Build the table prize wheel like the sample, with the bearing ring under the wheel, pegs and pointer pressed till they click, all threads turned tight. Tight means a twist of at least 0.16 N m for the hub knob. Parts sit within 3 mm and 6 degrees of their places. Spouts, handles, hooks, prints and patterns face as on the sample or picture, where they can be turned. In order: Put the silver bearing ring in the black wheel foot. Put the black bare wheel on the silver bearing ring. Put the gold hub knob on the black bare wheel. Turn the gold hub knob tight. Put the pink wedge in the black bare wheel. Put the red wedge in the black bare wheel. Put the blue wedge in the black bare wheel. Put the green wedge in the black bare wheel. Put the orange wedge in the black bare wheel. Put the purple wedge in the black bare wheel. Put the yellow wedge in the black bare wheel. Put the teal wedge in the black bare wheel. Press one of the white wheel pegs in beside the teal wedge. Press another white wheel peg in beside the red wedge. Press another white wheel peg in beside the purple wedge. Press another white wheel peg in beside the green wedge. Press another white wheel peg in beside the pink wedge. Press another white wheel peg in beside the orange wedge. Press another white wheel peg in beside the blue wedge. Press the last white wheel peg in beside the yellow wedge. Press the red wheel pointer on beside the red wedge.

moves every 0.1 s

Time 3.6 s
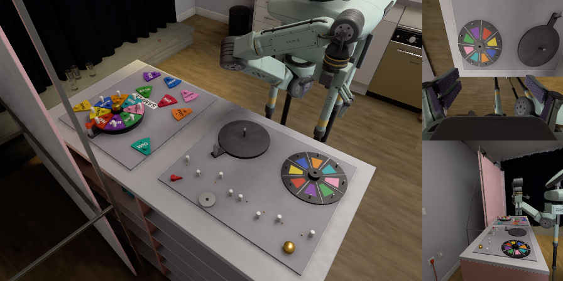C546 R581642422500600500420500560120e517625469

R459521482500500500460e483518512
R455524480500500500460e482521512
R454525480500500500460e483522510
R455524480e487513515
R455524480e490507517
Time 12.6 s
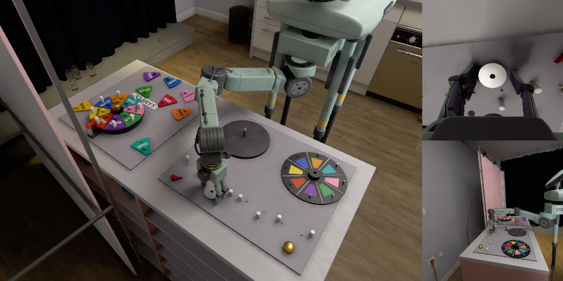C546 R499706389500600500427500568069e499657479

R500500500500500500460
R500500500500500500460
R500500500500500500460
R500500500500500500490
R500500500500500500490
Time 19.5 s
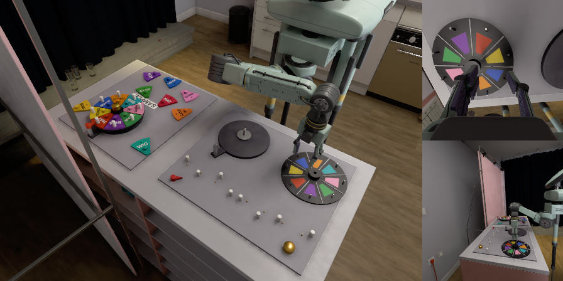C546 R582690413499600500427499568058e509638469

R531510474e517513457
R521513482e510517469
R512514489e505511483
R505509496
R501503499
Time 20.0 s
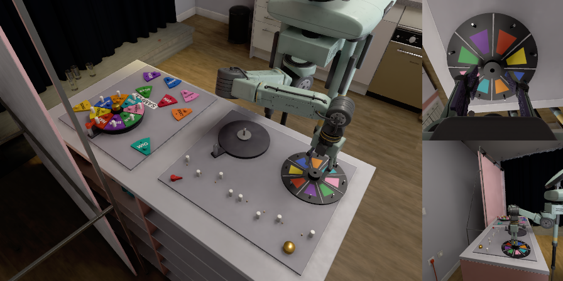C546 R590695407500600500427500568058e515643455

hold
hold
R500500500
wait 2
R500506500
R500512500
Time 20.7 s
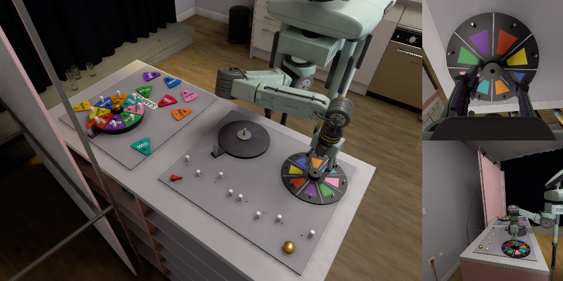C546 R590697406500600500427500568058e514644455

R500516500
R500517499
R500515500
R500510500
hold
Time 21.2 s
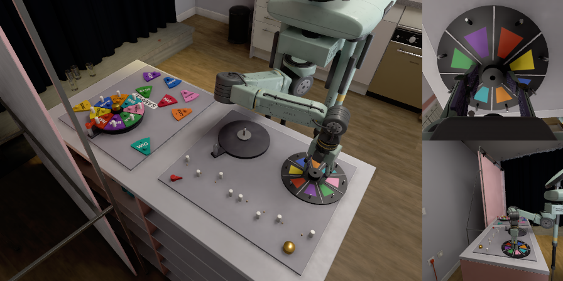C546 R590704406500600500427500568058e514647454

R500501500
R500500500501500500460
R500500500501500500460
R500501500500500500460
R501501500499500500460
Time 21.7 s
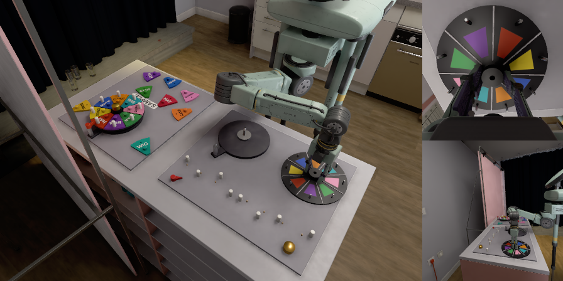C546 R590703406500600500427500568041e514647454

R501501500499500499460
R500502500500499500490
R500501500500499500490
R500501500500499500490
R500500500500499500490
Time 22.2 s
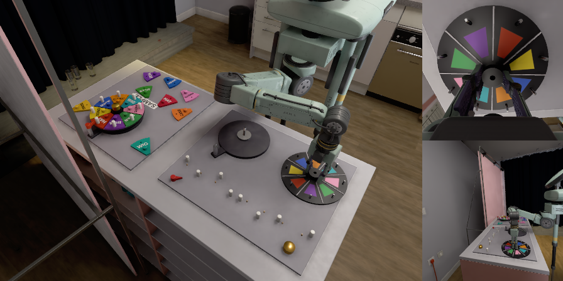C546 R590703406500600500427500568039e514648454

R499490501
R495478504
R485468512500499500500e492488520
R474466521500498500500e485489533
R465472529500496500500e480497542
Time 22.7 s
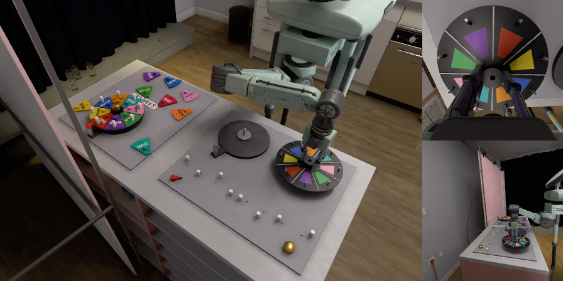C546 R582691413500600499425501566039e510644462

R461481532501496500500e478504546
R459487534501496500500
R457488535501496501500e482504556
R457489535501495501500e488498561
R457489534501495501500e493495565
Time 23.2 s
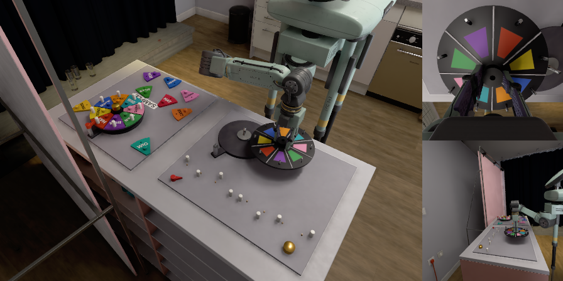C546 R560684430500600500419500559039e500646490

R457489535500496500500e499495568
R458490535500496500500e505493568
R458491534501496500500e510493566
R459493534501496501500e514495561
R464498529500497501500e516496553
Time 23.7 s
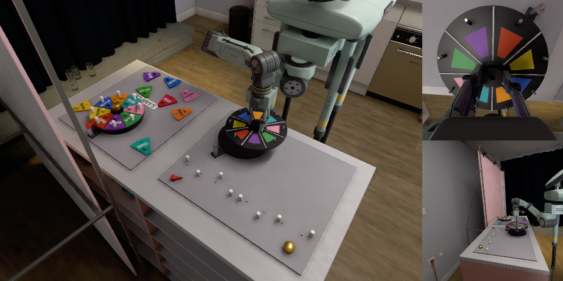C546 R538680448500600500415500553039e502644524

R470503524500497500500e514500541
R481510515e507507524
R490514508e502510512
R496510503
R499502501500499501500
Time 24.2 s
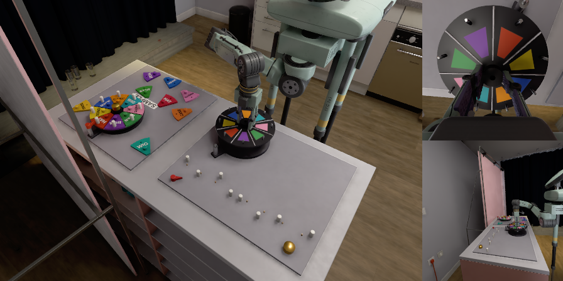C546 R531685454500600500414500551039e505647537

R500499500
R500499500500500500500
hold
hold
hold
R501502500
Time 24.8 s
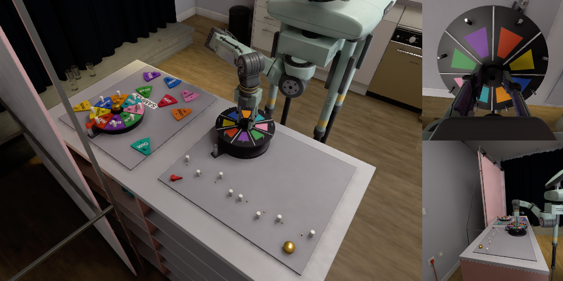C546 R531685454500600500414500551039e505647537

R501506500500501500500
R501508500
R500509500
R500509500
R500508500
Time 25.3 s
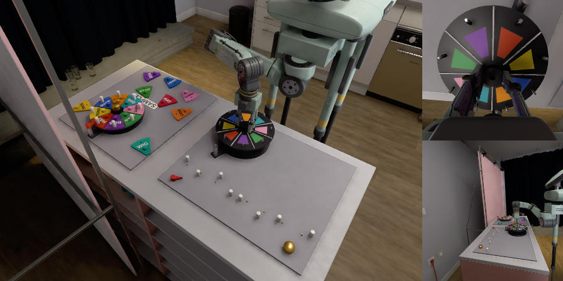C546 R531690454500600500414500551039e505649538

R500504500
hold
R500499500
hold
R500500500
R500506500
R500512500
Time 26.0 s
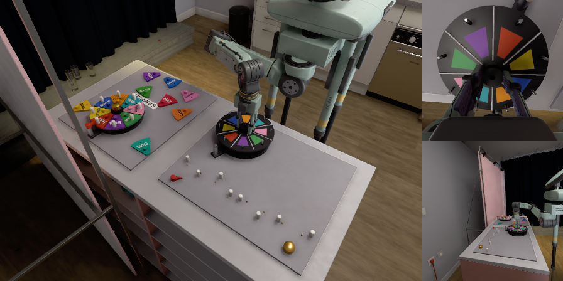C546 R531692454500600500414500551039e505651538

R501513500
R501511500500500500515
hold
R500501500
hold
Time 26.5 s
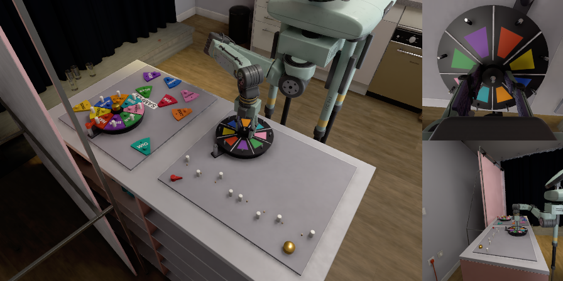C546 R531696454500600500414500551053e504653538

hold
hold
R500498500
R500488499e502491499
R501476495e502483494
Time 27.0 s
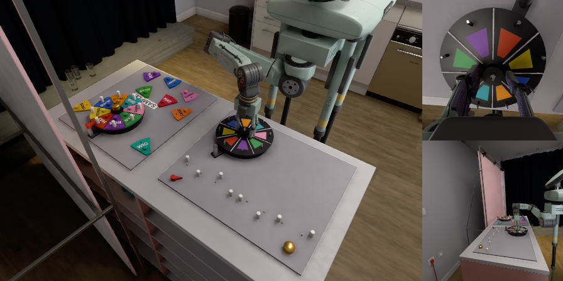C546 R531693453500600500414500551054e504652538

R504468482500498500500
R507468468500496500493
R509479455500495500500
R511491448500495500500
R512501445500495500500e496486442
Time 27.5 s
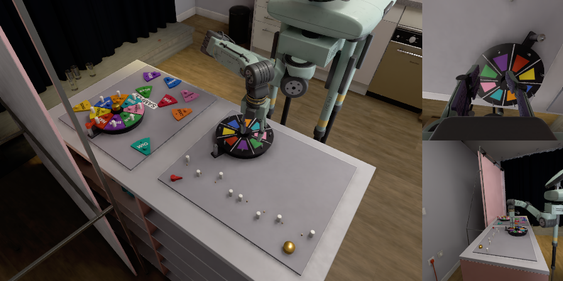C546 R536682433501600501411500545054e502641517

R512504444499494501500e499489443
R512506443499494501500e501494443
R511506444499494500500e504497445
R511507444499495500500
R511506445499495500500
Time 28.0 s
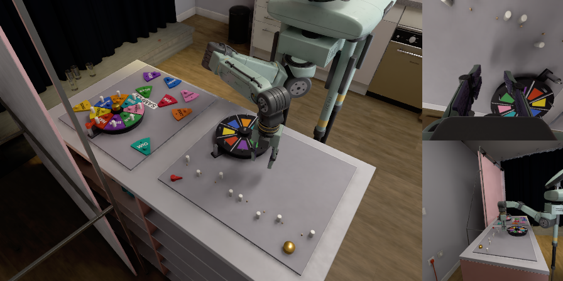C546 R542685404500600501407500536047e504638487

R512506444499494500500
R511506444499494500500e516504450
R511506443498494500500e520504450
R511506444498494501500e522506452
R512507444499494501500e526509451
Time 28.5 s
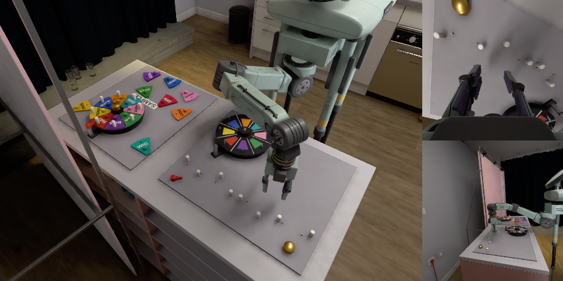C546 R549687375500600501403500525047e513640459

R511507443499495501500e530510451
R511508443499495500500e534511453
R510508446499494500500e537511457
R510509450499494501500
R508510458499496501500
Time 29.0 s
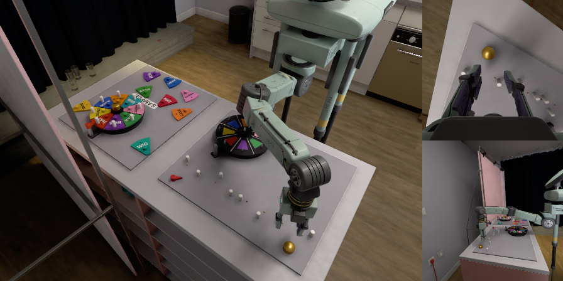C546 R556691347500600501401500516047e533646435

R505513471499497501500
R501515483
R499511492
hold
R500501499499500500500
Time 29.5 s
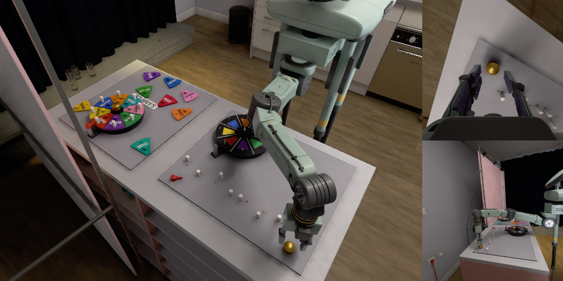C546 R557695341500600501401500514047e541650428

hold
hold
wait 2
R499506500
R499513500
R499520500
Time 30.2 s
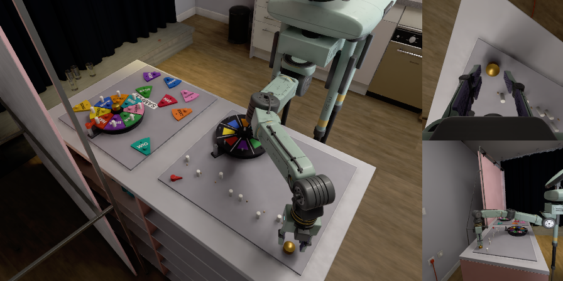C546 R556698340500600500401500514047e540651428

R500521500e495507501
R500518500
R500511500500500500460
R500505500500500500460
R500502500500500500460
